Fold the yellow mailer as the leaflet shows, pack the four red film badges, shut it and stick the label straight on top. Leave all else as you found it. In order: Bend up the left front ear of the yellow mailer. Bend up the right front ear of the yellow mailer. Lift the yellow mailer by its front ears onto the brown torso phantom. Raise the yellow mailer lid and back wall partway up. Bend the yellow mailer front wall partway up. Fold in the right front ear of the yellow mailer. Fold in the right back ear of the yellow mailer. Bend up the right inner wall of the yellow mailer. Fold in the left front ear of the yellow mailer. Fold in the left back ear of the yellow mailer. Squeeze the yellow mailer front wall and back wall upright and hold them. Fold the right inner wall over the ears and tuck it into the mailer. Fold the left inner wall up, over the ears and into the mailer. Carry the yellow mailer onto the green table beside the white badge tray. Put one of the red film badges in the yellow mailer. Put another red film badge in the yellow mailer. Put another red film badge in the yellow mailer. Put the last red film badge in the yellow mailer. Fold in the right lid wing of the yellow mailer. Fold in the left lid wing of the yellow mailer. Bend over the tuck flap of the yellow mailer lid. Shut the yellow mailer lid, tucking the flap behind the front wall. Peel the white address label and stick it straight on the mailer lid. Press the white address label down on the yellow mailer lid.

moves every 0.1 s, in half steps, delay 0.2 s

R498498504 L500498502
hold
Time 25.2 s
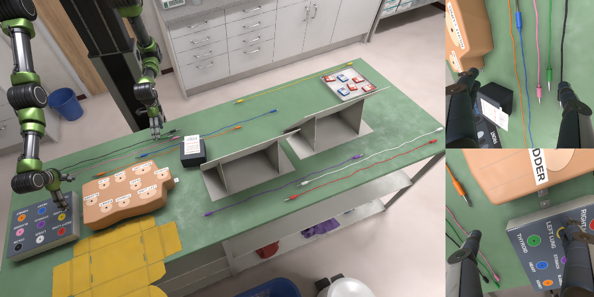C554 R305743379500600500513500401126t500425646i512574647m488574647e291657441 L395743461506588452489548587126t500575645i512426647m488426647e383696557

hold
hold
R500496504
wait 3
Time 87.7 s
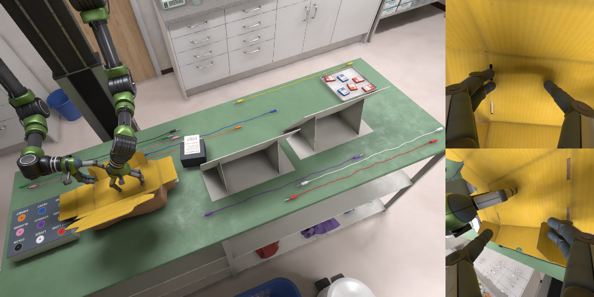C554 R347727391555582513420557481090t500446645i512553647m488554647e264691458 L375742384506599489407502464081t500550646i512451647m488452647e367684480

R513522522m500498500 Lm500493500
R506510510 Lt500507499
R506490490 Lm500492500
R503472470
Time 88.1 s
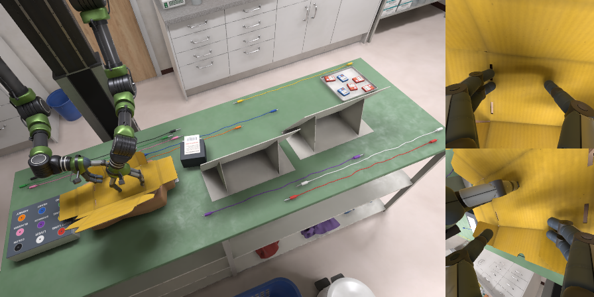C554 R350731395555582513420557481089t500446645i512553647m488552646e263691460 L375742384506599489407502463082t500551646i512451647m488452646e367684480

R493456452
R476450443 L500520506m500492501
R452456441m500501500 L500516506498502500500t500504500
R428466446 L498508508496502498500
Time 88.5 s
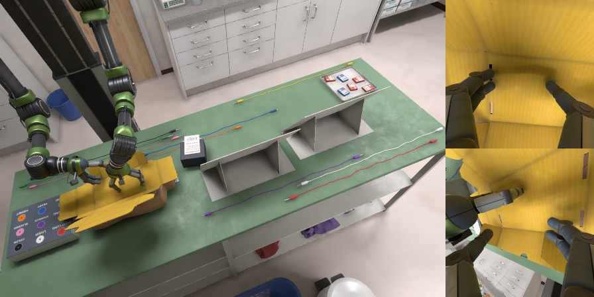C554 R349725389556582513420557481089t500446645i512553647m488552646e265691455 L375742384507599489407502463084t500553645i512451647m488451646e367684480

R405480455 L496490512494502498500t500503501m500491501
R389492459498500498500 L493472520490500496500t500501501
R390508443482500495500 L477468547492500498500m500497500
R406522423466500487500 L462474571t500491500i500505500m500508500
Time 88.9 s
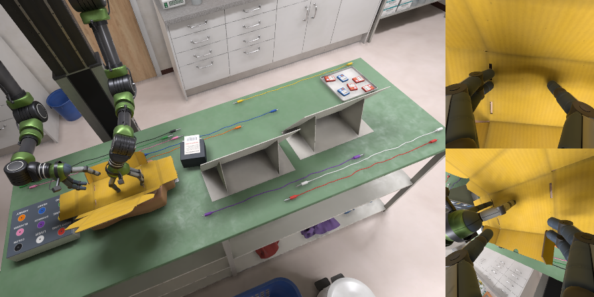C554 R335721380556582513420558481090t500446645i512553647m488552646e263690452 L375741385508599487407503464091t500556646i512451647m488444647e366686483

R439532406449500481500 L458488577500500502500t500490500i500506500m500511500
R473536401443500480500 L466502563504500502500t500497500i500499500m500503500
R501534404445500480500 L481528535506500504500m500500499
R521534411452500483500 L492550514508500504500
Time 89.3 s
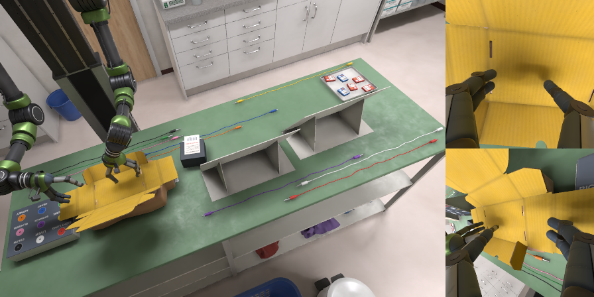C554 R323725365564577495426559467090t500446645i512553647m488553646e261689448 L369738396508599486407502463077t500548646i512455647m488452647e362689495

R540536425464500487500 L498546504
R554536440476502493500
R545528463 Lt500501500m500500501
L500522506
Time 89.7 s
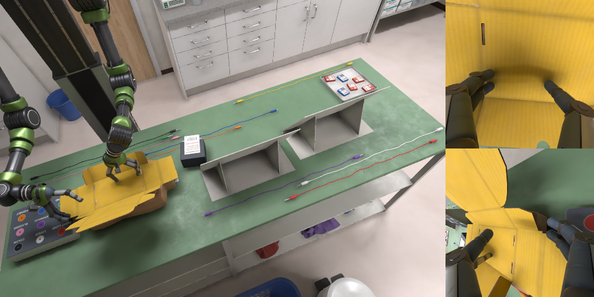C554 R329731351570568478431556454090t500446645i512553647m488553646e263686439 L368742397506599488407501463082t500550646i512451647m488450646e362689495

R510506494498500500500
hold
Lm500500502
Lt500502500
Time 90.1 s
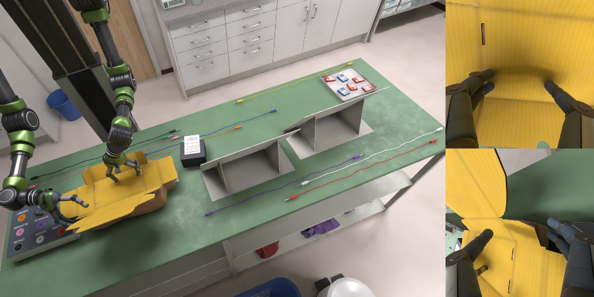C554 R332733349570567476431555453090t500446645i512553647m488553646e264685436 L368742397506599489407501463083t500550645i512451647m488450646e362689494

R516500504
R540504511
R551502521
R539496529
R517484538
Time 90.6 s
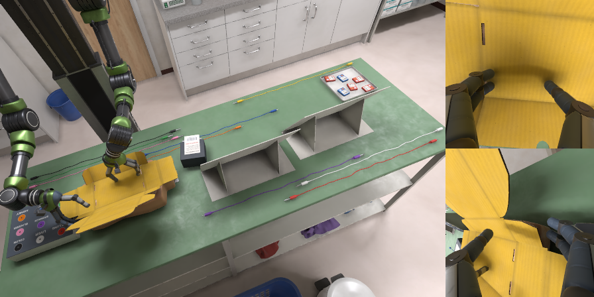C554 R335733350570567476431555453090t500446645i512553647m488553646e265685437 L368742397506599489407502463083t500550645i512451647m488450646e362689494

R503472546 Lt500502501m500500502
R503466552
R514464554502500500500
R526468553508500502500
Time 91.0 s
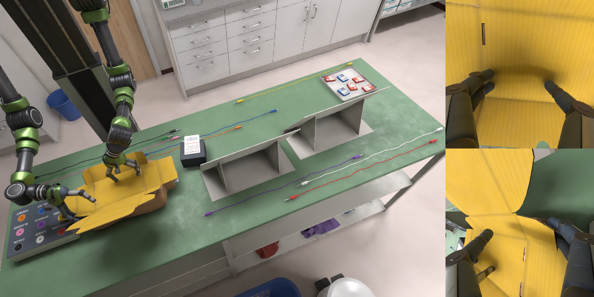C554 R338731356570567476431555453090t500446645i512553647m488554646e264688444 L368742397507599489407502463082t500550645i512451647m488450646e362689494

R537474551516500506500
R547482547524500509500m500498501 Lt500503500
R555492540530500511500
R559500536532500511500m500497501
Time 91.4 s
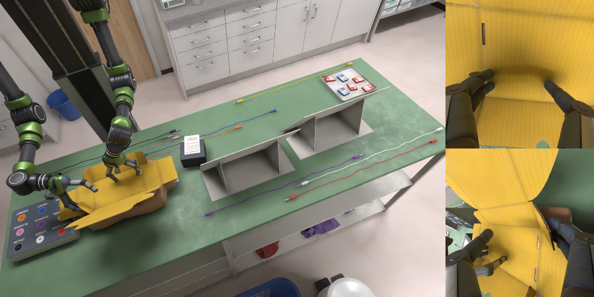C554 R342726365569570480430556456091t500446645i512553647m488555646e264690450 L368742397507599489407502463082t500550646i512451647m488450647e362689494

R563510530532500511500 Lt500503500
R563518524528500511500m500497500
R558524514524500509500m500499500
R550528505516500506500m500500499
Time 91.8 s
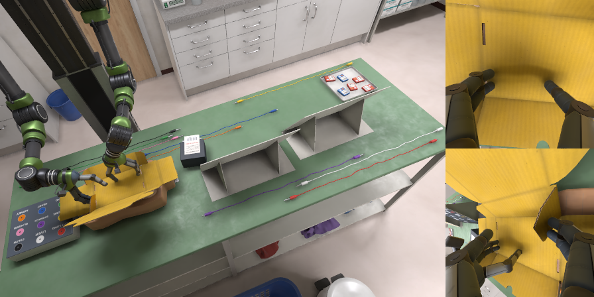C554 R352726371564577493426558466090t500446645i512554647m488553647e269688446 L368742397507599489407502463083t500551646i512451647m488451647e362689494

R538526495 Lt500503500m500499501
R526518493i500498500m500501500
Rm500501500
R500492506500500500500
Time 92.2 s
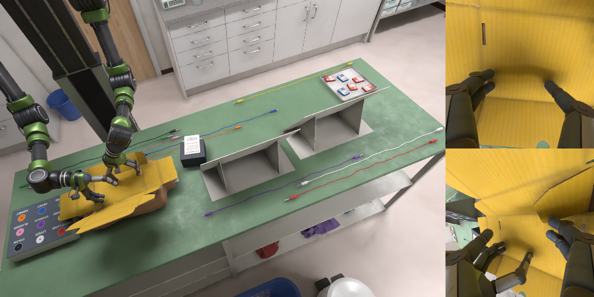C554 R360731371561579500424558471090t500446645i512554647m488552646e273686442 L368742397507599489407502463083t500551645i512451647m488451647e362689494

R487472520
R471456527
R451446523 Lm500498501
R432448508
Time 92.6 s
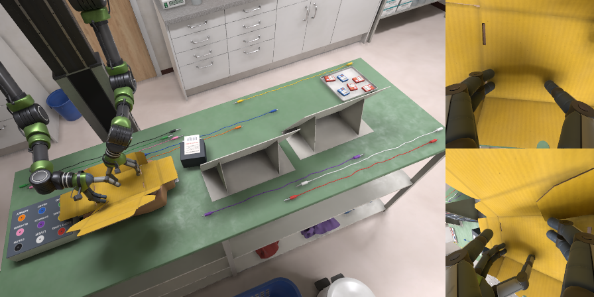C554 R359729373561579500424558472090t500446645i512553646m488553647e271687445 L368742397507599489407502463083t500551645i512451647m488451647e362689494

R416458490
R399470471i500500501
R381478453i500501500 Lm500498500
R393486453 Lm500497500
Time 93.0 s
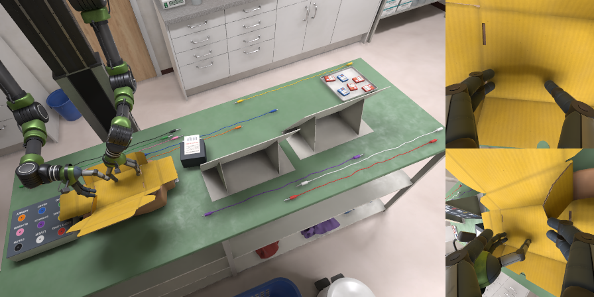C554 R348721374561579500424558472090t500446645i512553646m488553647e266689448 L368742397507599489407502463083t500551645i512451647m488451647e362689494

R429492468
R468498485
hold
hold
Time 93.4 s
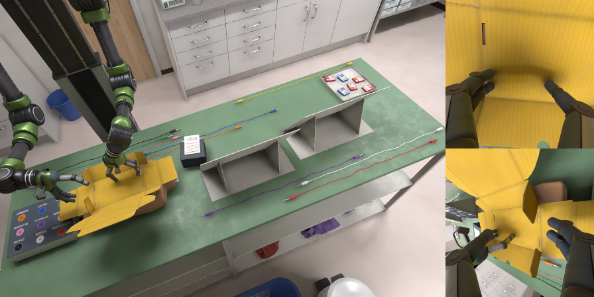C554 R332718367561579500424559472090t500446645i512553647m488553647e263689445 L368742397506599489407502463083t500551645i512451647m488450646e362689494

R502500502 Lm500497502
hold
Lt500503501
R502500502
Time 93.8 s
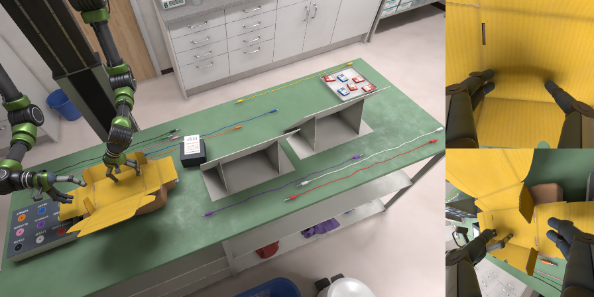C554 R332718367561579500424558472090t500446645i512553647m488553647e263688445 L368742397506599489407502463083t500551645i512451647m488451646e362689494

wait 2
R502500502
Lm500496501
Lt500503500
hold
R496502498500500502500t500505500i500496500m500496500 L500520506t500505500i500498500m500494501
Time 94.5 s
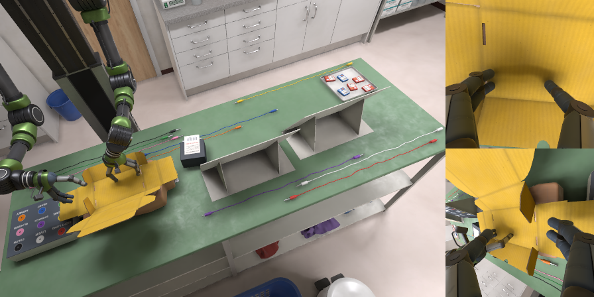C554 R332718367561579500424558472090t500446645i512553647m488553647e263689446 L368742397506599489407502463083t500551646i512451647m488451647e362689494

R476516491500502514500t500513495i500488496m500488495 L500498506496500498500t500506499
R453530481501504528500t500513494i500488496m500488495 L502478504492500496500m500493500
R437542476501504536500t500514487i500487489m500487488 L512470492t500503499m500493500
R433542478501502538500t500509492i500491493m500492494 L519470477t500498500m500498499
R433542482501500536500t500507499i500494499m500495499 L521484473498500500500t500497500m500503499
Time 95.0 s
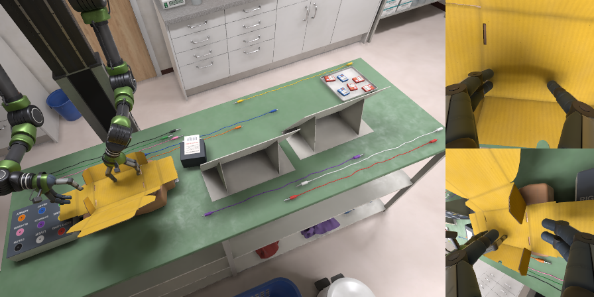C554 R326723364551586500417549473062t500461639i512540641m488539640e263688444 L368740397508599486407502463092t500556645i512449647m488445647e362690496

R436542486501498534500t500502496i500498496m500498496 L517502475502500502500
R436540494499496532500t500502495i500497493m500497493 L512530484506500502500t500498500m500503500
R438536500499492528500i500498493 L508552490508500502500
R442534506501490524500t500500499i500499498m500500499 L502548498506500502500
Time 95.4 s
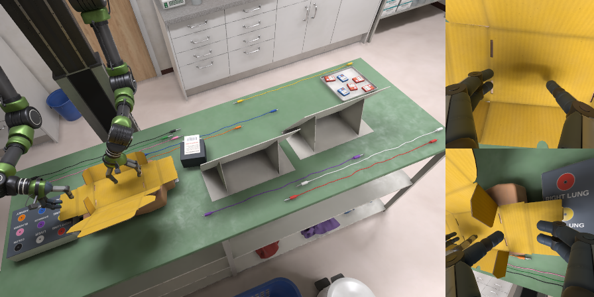C554 R315730361534594500409532473049t500467632i512533634m488533634e263687441 L372739393507599487407502463088t500553645i512449647m488448646e364688491

R450534507501490522500t500508497i500495499m500495499 L500528502
R466538507503492518500t500501499i500498499m500498499
R482542503502494516500t500505497i500496497m500495497 Lt500500501m500502501
R494544500504498512500t500497501i500501500m500501500
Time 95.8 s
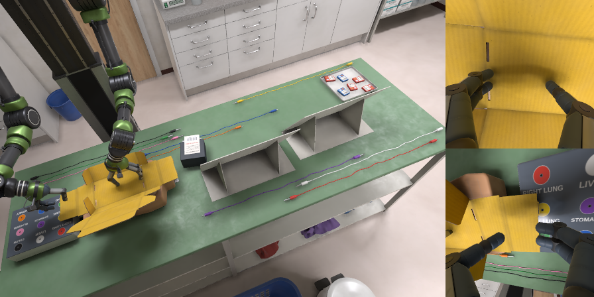C554 R305736363521598502408521468041t500472629i512529631m488529631e262687440 L372742392506599489407502463087t500552645i512449647m488447646e364687488

R498544500504498510500i500502500 Lm500503502
R500532502502500506500t500497501
Ri500501500 Lt500500501m500503502
Lm500504502
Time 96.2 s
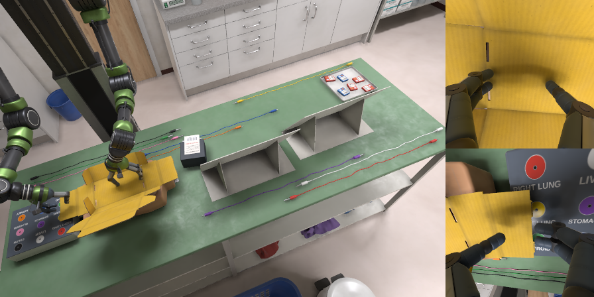C554 R304742363516599504407516467043t500469630i512530631m488530631e263686439 L372742392506599489407502463087t500553645i512449647m488447646e364687488

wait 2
Lt500500502
Lm500505502
R500500496
Lt500500501m500505502
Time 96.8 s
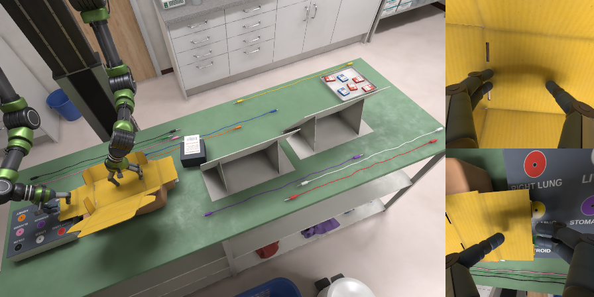C554 R304744363515599504407515467045t500469629i512531631m488530631e263687439 L372742392506599489407501464087t500552646i512449647m488447646e364687488

Lt500501500m500504501
Lt500497500i500503500m500505501
Lt500492500i500506500m500508501
Lt500490500i500507500m500509501
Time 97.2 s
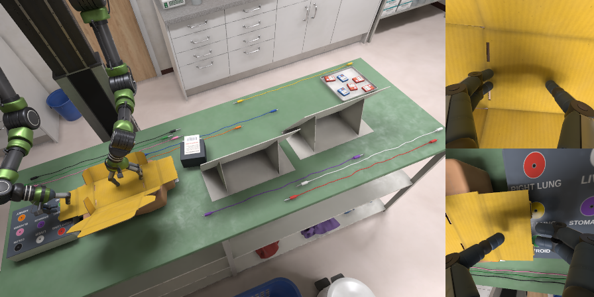C554 R304744363515599504407515467045t500469629i512531631m488530631e263686439 L372742392506599489407501464087t500553646i512450647m488448646e364687488

Lt500492500i500503500m500508501
R502506500502500500500 Lt500495500i500499500m500506501
R504514500 Lt500497501i500497500m500506501
R506518502504498502500 Lt500498501i500496500m500505501
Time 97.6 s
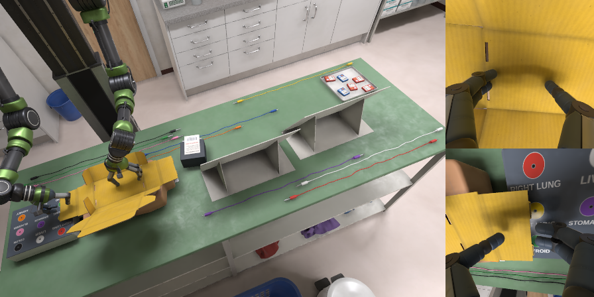C554 R304744363515599504407516467045t500469629i512531631m488530631e263686439 L371742392506599489407501464084t500551645i512455647m488446646e364687488

R508514502 Lt500499501
R512508504
R518502505500500500500 Lt500499501i500498500m500503502
R518500507
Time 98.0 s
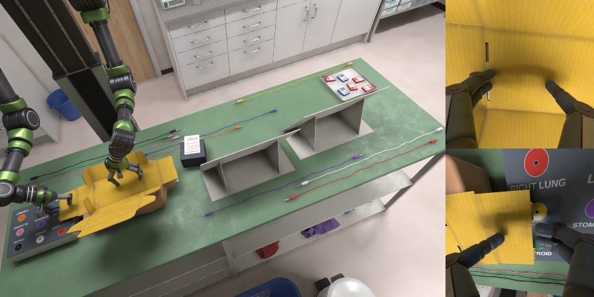C554 R305746363514599506407515467045t500469629i512531631m488530631e264686438 L372742392506599489407501464086t500552645i512451647m488447645e364687488

R514500506
hold
Lm500503501
Rm500497499
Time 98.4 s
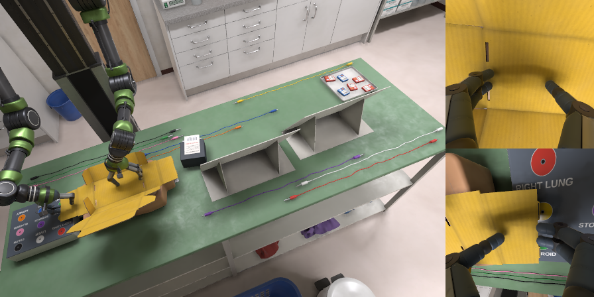C554 R307746364514599506407515467047t500469629i512532631m488533631e264686438 L371742392506599489407501464086t500552645i512450647m488446646e364687488

Ri500497499m500496498
R504498502502500496500
R504490502507500482500i500496499m500495498 Lt500500501i500499500
R506480502513500466500
R506472502517502454500i500495499m500494498
R506468502517502450500i500494499m500493498
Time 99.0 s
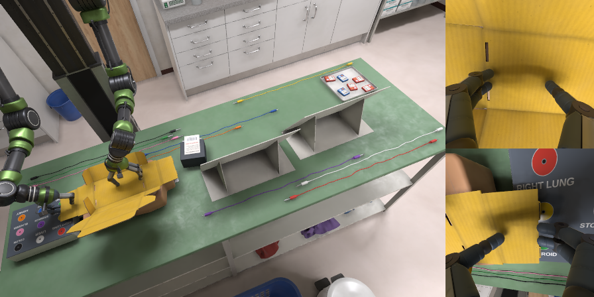C554 R307745364519598508408521467048t500469629i512533631m488534631e263686437 L371742392506599489407501464087t500552645i512450647m488446645e364687488

R508462504515502452500i500493499m500491498
R516456506509502458500i500492499m500490498
R528450511505504468500i500491498m500489498 Lt500501500
R536446515501504476500i500491498m500489498
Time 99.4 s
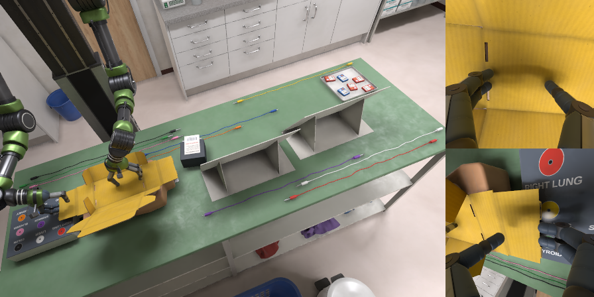C554 R307740364545588515417547471049t500469629i512534631m488535631e260685435 L371742392505599489407501464086t500550645i512449647m488444645e365687488

R547454521499506482500m500490499
R555468522500506488500
R559486522502508490500i500498501m500495502
R557500520502510492500i500502502m500499504
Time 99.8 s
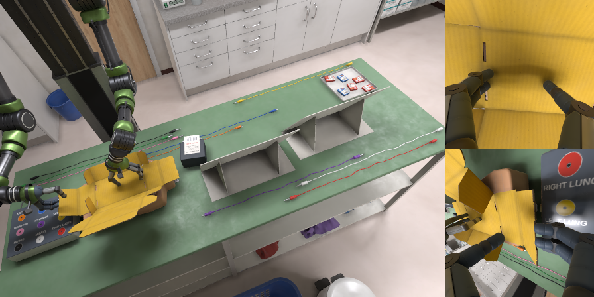C554 R312730365556582514423557473040t500469629i512525628m488526627e260686438 L372742392506599488407501464085t500548645i512449647m488443645e365687488

R553510521500510492500i500505503m500503505
R547514519498508492500i500506502m500508507
R532510513498506492500i500505501m500510506
Rm500507503
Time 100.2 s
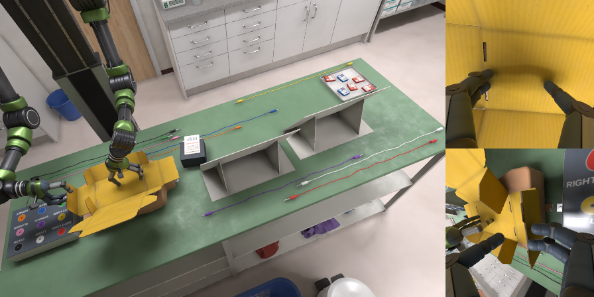C554 R321729368559580512424560477039t500469629i512526630m488523629e261688443 L372742392506599489407501463086t500549645i512449647m488444645e365687488

Rm500506502
Rm500504501
Rm500503500
Rm500501500
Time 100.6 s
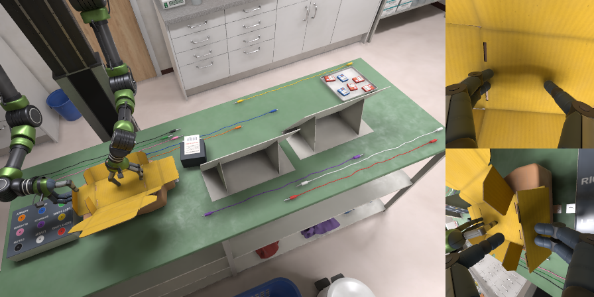C554 R324730370562578510425562478045t500469629i512530631m488531632e261688445 L372742392506599489407501463086t500549645i512449647m488444645e364687488

Rm500500499
Rm500499499
R498506502t500491510i500509510m500509509
R492512502t500489514i500512514m500513515
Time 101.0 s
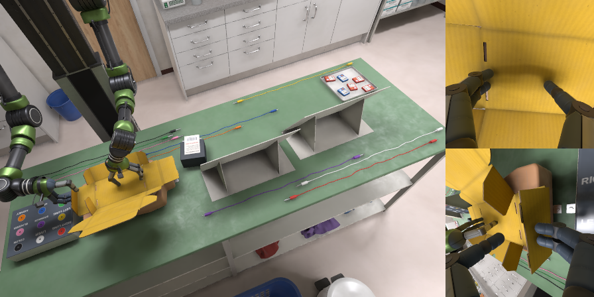C554 R324730370562578510425562478046t500469629i512530631m488533632e261688445 L372742392506599489407501463086t500549645i512449647m488444645e364687488

R488518502i500510512m500512515
R488520502t500495506i500505506m500506509
R492518500m500501505
R496510496m500498502
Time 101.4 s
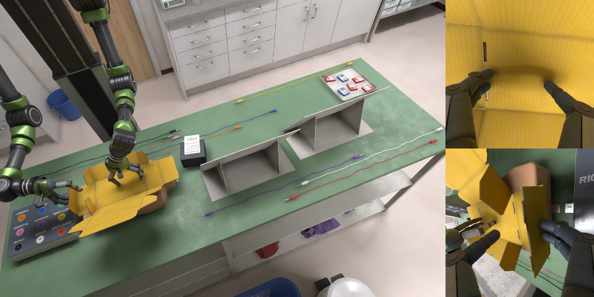C554 R322732370562578510425562478071t500458642i512543644m488548647e261689445 L372742392506599489407501463086t500549645i512449647m488444645e364687488

R502508494i500499501m500496500
R508510498498502500500i500498501m500496499
R512508502496504498500m500495499
R514500506494506496500i500497500m500494498
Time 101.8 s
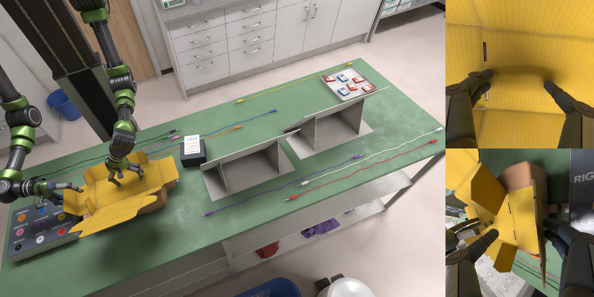C554 R321734369562578510425562478073t500456644i512545646m488548649e261688444 L372742392506599489407501463086t500549645i512449647m488444645e364687488

R514486508492508494500m500493498
R514470510490510492500i500496500m500492498
R518454513486512490500m500491498
R525442517482516489500m500490498
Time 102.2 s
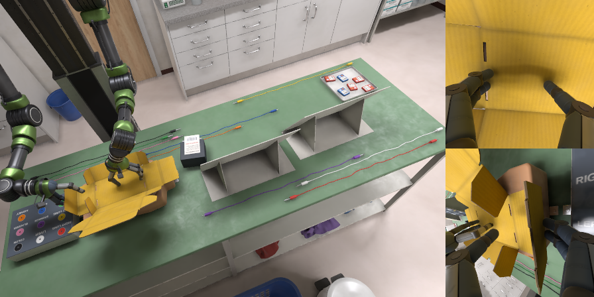C554 R323733370563577504425562478073t500456644i512544646m488548647e261689448 L372742392506599489407501463085t500549645i512449647m488443645e364687488

R535436523480518489500i500497500m500489499
R545434527480518489500i500499499
R555440530484518486500i500501500m500489500
R561452530489516480500i500502500
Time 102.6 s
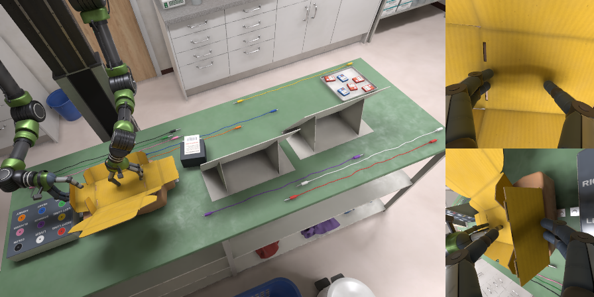C554 R326724372567574491426564478070t500456644i512541646m488546644e259692459 L372742392506599489407501463085t500549645i512449647m488443645e364687488

R563464526497512474500
R563474518505506468500
R566486514509502472500m500496500
R573500518509496480500m500499500
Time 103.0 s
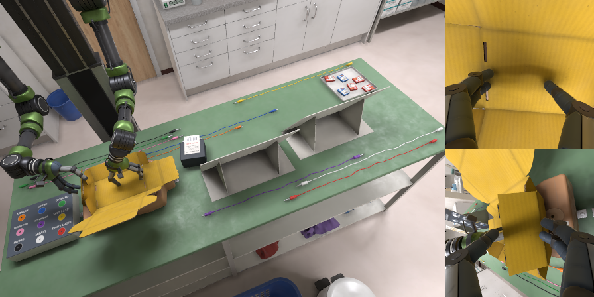C554 R336716376573566481431570480068t500456644i512542646m488539645e259692466 L372742392506599489407501463086t500550645i512449647m488444645e364687488

R567506520508496490500m500501501
R544506515m500502501
R516500506502498500500m500503501
R490492496500498504500m500504501
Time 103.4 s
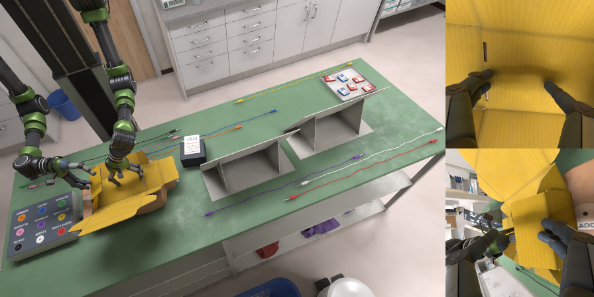C554 R347715379580559485439578483067t500456644i512543646m488537645e260692464 L372742392506599489407501463086t500550645i512449647m488444645e364687488

R476478491498498512500m500504500
R468462489497496518500m500505500
R470440491493496526500m500505500
R478418495493494534500
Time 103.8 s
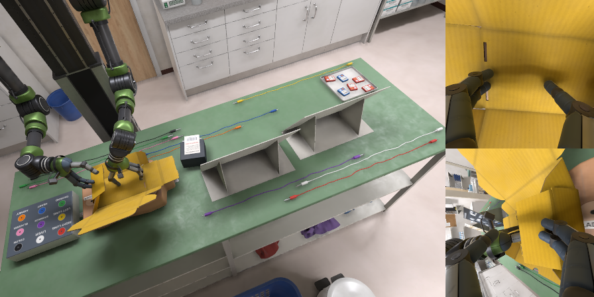C554 R346713379578562486437575482068t500456644i512543646m488540645e260692463 L372742392506599489407501463086t500550645i512449647m488444645e364687488

R488422498493496532500m500502500
R494446498497498522500m500500499
Rm500499500
hold
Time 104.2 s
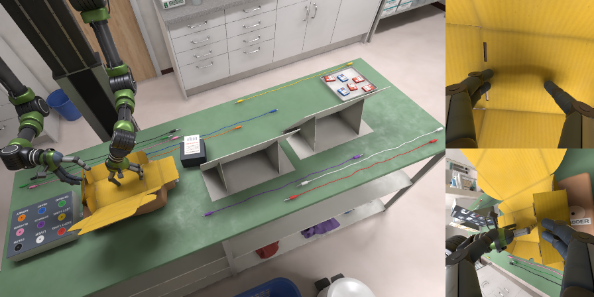C554 R342702378566573485426563477070t500456644i512543646m488544645e261692460 L372742392506599489407501463086t500550645i512449647m488444645e364687488

hold
hold
hold
R494504498495488526500 L498498508496500496500
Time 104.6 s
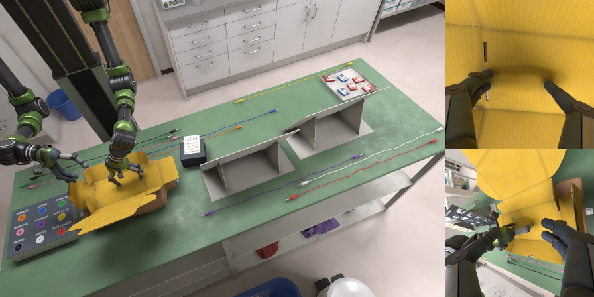C554 R342700378564575485424561477070t500456644i512543646m488543645e262692459 L372742392506599489407501463086t500550645i512449647m488444645e364687488

R488510496491478550500 L500470512490500498500t500503501i500499500m500504502
R490514496492476566500 L507444524486498506500t500503501i500498500m500502501
R500522502492482566500 L513420540487496520500
R522530509494492564500 L524412563487492536500
